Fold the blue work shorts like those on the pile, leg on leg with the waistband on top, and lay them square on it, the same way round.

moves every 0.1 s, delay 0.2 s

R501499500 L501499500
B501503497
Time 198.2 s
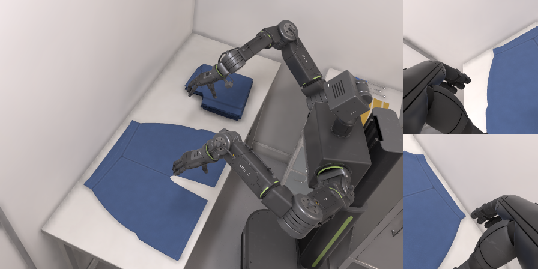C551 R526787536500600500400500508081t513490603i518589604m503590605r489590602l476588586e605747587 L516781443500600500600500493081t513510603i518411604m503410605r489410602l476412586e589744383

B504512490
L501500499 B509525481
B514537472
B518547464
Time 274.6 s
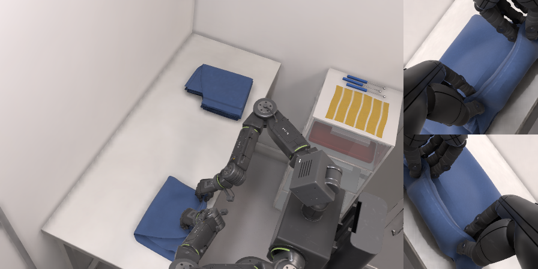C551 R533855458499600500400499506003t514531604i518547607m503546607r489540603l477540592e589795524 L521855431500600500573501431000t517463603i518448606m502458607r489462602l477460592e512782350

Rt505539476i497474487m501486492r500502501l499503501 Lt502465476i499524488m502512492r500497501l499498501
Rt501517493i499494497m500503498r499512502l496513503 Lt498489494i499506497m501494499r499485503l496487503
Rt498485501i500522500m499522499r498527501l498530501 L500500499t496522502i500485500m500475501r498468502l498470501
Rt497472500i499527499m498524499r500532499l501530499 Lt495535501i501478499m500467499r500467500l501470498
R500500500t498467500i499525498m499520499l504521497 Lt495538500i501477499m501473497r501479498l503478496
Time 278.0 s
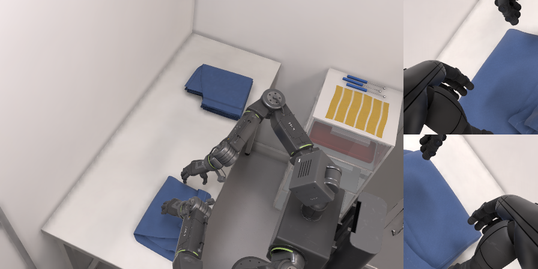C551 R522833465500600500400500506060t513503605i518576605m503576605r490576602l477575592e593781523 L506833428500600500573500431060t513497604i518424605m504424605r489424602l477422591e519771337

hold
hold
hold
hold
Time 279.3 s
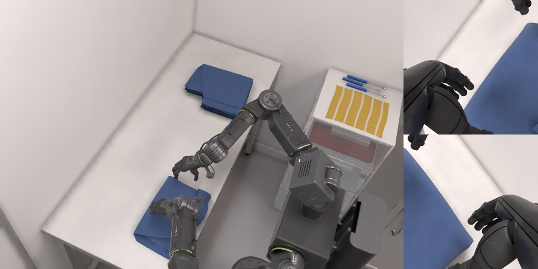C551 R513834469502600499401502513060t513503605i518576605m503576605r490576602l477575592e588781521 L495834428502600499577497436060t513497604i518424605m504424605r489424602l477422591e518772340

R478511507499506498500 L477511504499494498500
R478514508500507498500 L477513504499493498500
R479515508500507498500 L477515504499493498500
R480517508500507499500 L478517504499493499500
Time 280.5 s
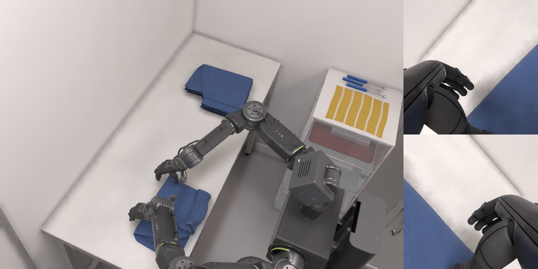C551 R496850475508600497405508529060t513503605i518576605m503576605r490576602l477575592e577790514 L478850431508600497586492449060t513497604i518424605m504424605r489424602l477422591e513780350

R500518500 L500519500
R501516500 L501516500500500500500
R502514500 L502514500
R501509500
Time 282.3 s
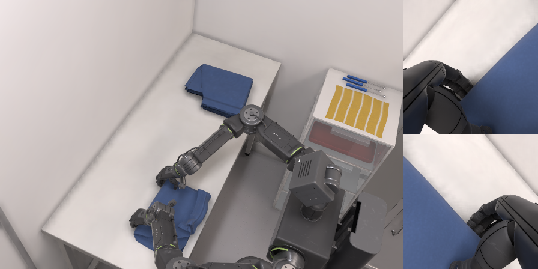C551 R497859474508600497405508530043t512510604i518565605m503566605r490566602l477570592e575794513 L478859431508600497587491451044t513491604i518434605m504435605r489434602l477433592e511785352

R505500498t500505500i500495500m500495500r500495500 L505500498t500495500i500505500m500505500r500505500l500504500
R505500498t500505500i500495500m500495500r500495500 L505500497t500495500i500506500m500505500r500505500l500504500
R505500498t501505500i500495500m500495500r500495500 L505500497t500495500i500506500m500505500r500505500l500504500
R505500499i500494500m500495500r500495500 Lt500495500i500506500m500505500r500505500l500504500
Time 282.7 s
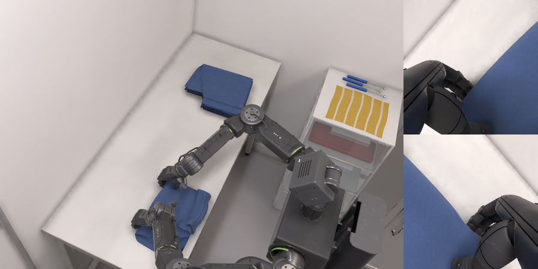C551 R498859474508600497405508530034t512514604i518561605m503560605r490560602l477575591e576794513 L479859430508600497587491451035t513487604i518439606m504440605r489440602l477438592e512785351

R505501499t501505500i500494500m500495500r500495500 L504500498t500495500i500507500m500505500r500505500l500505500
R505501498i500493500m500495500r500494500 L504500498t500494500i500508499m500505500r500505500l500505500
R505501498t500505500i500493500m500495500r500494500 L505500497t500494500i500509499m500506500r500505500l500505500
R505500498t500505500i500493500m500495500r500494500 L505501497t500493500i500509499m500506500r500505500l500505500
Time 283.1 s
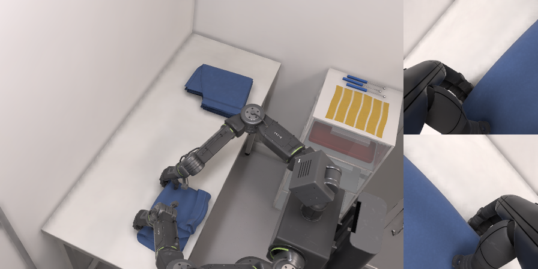C551 R499859474508600497405508530026t513517605i518556606m503555605r490555602l477575591e576794514 L480859430508600497587491451029t513485605i518443606m504444606r489446602l477443592e512785351

R505500499t500505500i500492499m500494500r500494500 L505501497t500492499i500503499m500506499r500505500l500506500
R505501499t500506500i500491499m500494499r500494499 L505501497t500497499m500507499r500506500l500506500
R505501499t500506500i500491499m500493499r500493499 L505501497m500507499r500506500l500506500
R505501499t500502499i500492498m500493499r500493499 L505501497r500506500l500506500
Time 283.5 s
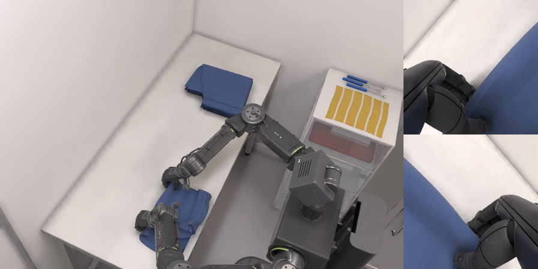C551 R500859473508600497405508530018t513519605i518550606m503550606r490549603l477575591e577794514 L481859429508600497587491451022t513483605i518447606m504449606r489451602l477449592e512785350

R505501499t500502499i499491497 Lm500507499r500506499l500506500
Ri499496499m500494499r500494499 Li499500500m500507499r500506499l500506500
Rm500494500r500495500 Lm500505499
R502501501500500500500t501512498i499494498m501497499l500499500 Lt501478495i499509497m500506496r500498500l501498499
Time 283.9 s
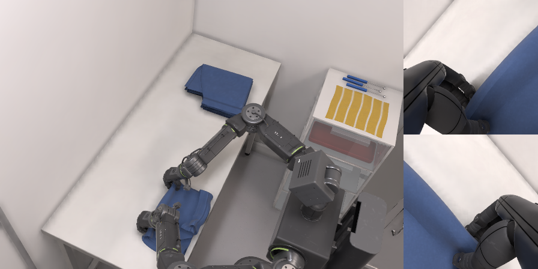C551 R502859472508600497405508530013t513518605i518544606m503543606r490543603l477575591e577794515 L482859429508600497587491451022t513485604i518447605m504454606r489458603l476457592e512785349

R501501501t503531490i498484493m501493495l500498501 Lt503462486i499518493m500510494
Rt505545478i497475487m502488492l500497501 Lt506454475i499523489m501514492r501498500
Rt506545474i497475485m501487492 Lt505462477i500520490m501513493r500501500l500500501
Rt506544473i496474484m502486492l500499500 Li500521490m502514493r500503500l500502500
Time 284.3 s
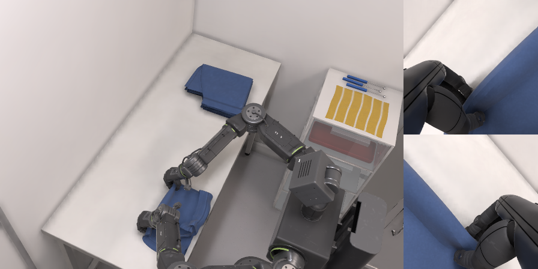C551 R502859472508600497405508530006t513523604i519542605m503541605r489540603l477574592e577794515 L483859428508600497587491451004t513472602i516453603m503457604r489457602l477457591e512785349

R501501500t506544473i496474484m502485492 Lt505464477i499522489r500503500l500503500
Rt506544473r502491495 Lt505463476m501516492r500503500l500503500
Ri496473483m502484491l500499500 Lt505462476i499524488m501517492r500503499
Rt506545472
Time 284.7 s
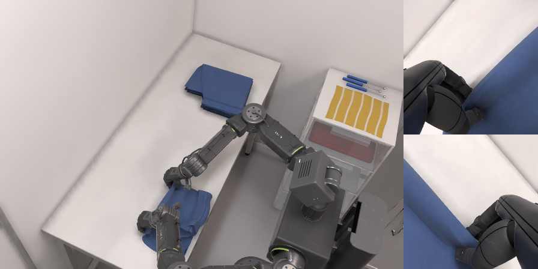C551 R502859472508600497405508530005t513524604i518542605m503541606r489540603l477572592e577794515 L483859428508600497587491451002t514470602i517453604m504458605r489460603l477459592e512785349

Rr502494497 Lt505461475m502517491
Li498525487
Rl500499500 Lt505460474
Lt505459474
Li498525486
hold
Lt505458473
Li498526486
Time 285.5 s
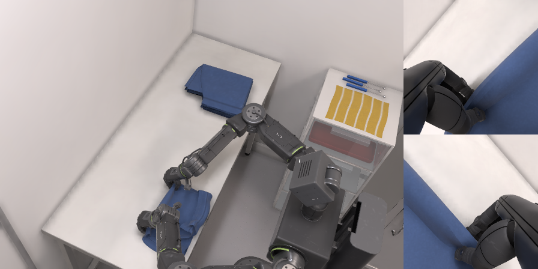C551 R502859472508600497405508530004t514524604i518542605m503540606r489538602l477570592e577794515 L482858428508600497587492451002t514471604i517455606m503459607r489461602l477460592e512784349

hold
hold
hold
hold
Li498526485
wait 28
R501500501 L501502499e500497503
R501494501e499492499 L501496499e500492503
R501485500e499484499 L501487499e500484503
R501475500e500476499 L501477499e500478501
R501469500e500473500 L501470499e500474501
R502469500e500472500 L502469499t505458472e500473501
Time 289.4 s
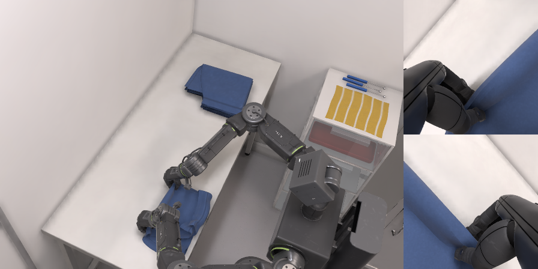C551 R502857473508600497405509530004t514524604i518542605m503540606r489537602l477570592e577790515 L482857428508600497587491451002t514471604i517455606m503458607r489461602l477460592e512780349

R501471500e499473500 L501471500e499473502
R501476500e498475499 L501476500e499475503
R501484500e498481499 L500483500e499481503
R501491500
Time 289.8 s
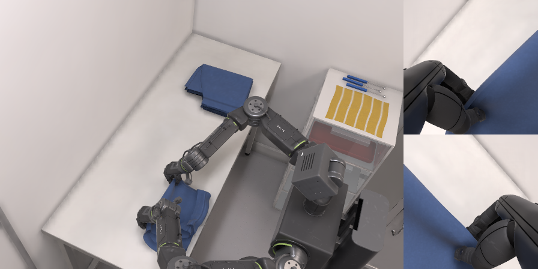C551 R502847473508600497405508530004t514524604i518541605m503540606r489537602l477570592e577781515 L483847428508600497587491451002t514471604i517455606m503458607r489461602l477460592e512772349

hold
hold
hold
hold
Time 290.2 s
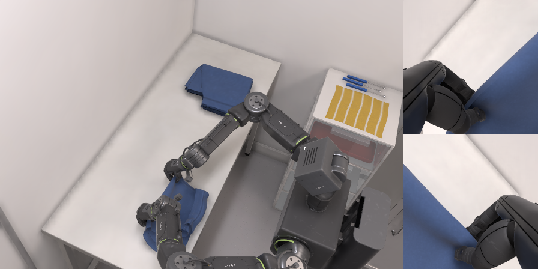C551 R502845472508600497405509530004t514524604i518541605m503540606r489537602l477570592e577778515 L482844428508600497587491451002t514471604i517455606m503458607r489461602l477460592e512769349

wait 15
R502496500 L502497499
R503493499 L503494499
R504490499 L504490498
R505488498 L505488498
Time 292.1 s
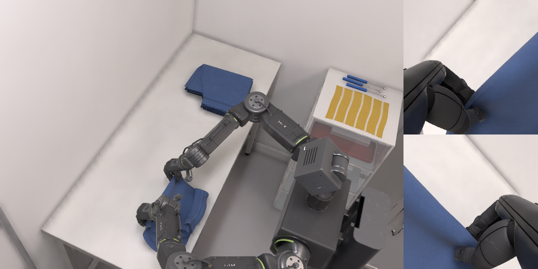C551 R502844473508600497405508530004t514524604i518541605m503539606r489537602l477570592e577778515 L482844428508600497587491451002t514471604i517455606m503458607r489461602l477460592e512769349

R506486498 L505486497
R506485498 L506485497
R506483498 L506483497
R506482498 L506482497
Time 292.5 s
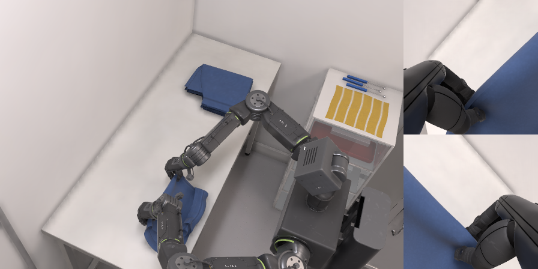C551 R503840472508600497405508530004t514524604i518541605m503539605r489537602l477570592e578776515 L484840428508600497587492451002t514471604i517455606m503458607r489461602l477460592e513767347

R507480497 L507480497
R507479497 L507479497
R508478497 L507478497
R508477497 L508477496
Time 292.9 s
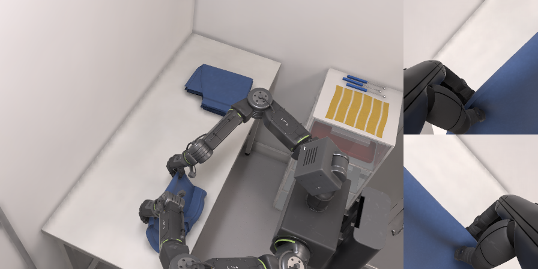C551 R505834471508600497405508530004t514524604i518541605m503539605r489537602l477570592e580773516 L486835427508600497587492451002t514471604i517455606m503458607r489461602l477460592e514764345

R508476496 L508476496e505486496
R508474496 L508474496
R509473496e505484500 L508474496
R509472496e505479498 L509473495
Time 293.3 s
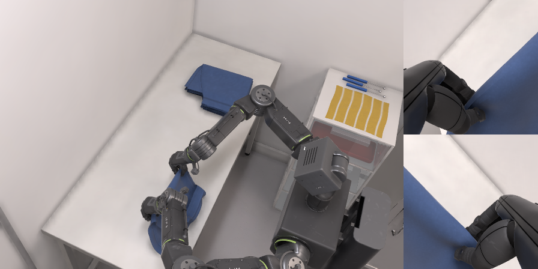C551 R507827470508600497405508530004t514524604i518541605m503539605r489537602l477570592e581770517 L488827426508600497587492451002t514471604i517455606m503458607r489461602l477460592e516760343

R509471496e507473497 L509471495
R509470495e507473496 L509470494
R509468494500499500500e507472495 L508468494
R509466493e508471494 L507466494500500501500
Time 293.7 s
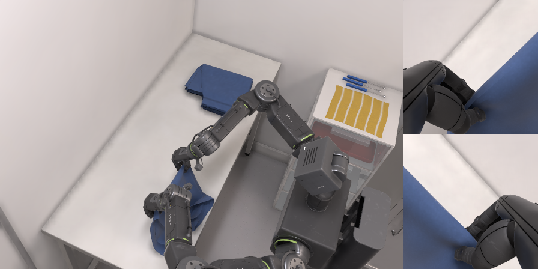C551 R509820469507600497405508530004t514524604i518541605m503539605r489537602l477570592e583765516 L490820425508600497587492451002t514471604i517455606m503458607r489461602l477460592e517757341

R509465491500498500500e508472493 L506465493
R510465490500498500500e509471492 L505465492500501501500
R510466489500498500500e509471490 L505466490500501501500
R510467488500497501500e509474491 L504467490501501502500
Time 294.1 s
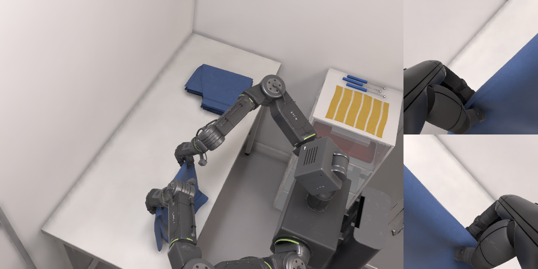C551 R512810467507600497405508529004t514524604i518541605m503539605r489537602l477570592e585756515 L492810423507600497587493451002t514471604i517455606m503458607r489461602l477460592e520753338

R510470486 L505470489501501502500
R510473485500498501500e506479490 L504473488501502502500
R511476482e505477487 L504476486500503502500
R511479479e503478485 L502480483500503502500
